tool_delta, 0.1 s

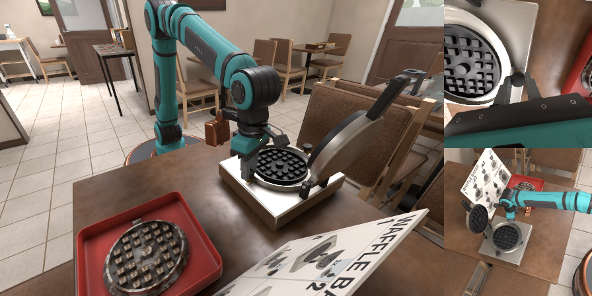R 66 351 426, 0 100 0, -61 0 -79, 28. Camera 1200, -1 54 84, 100 2 0

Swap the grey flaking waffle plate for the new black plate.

R501500499500500449515
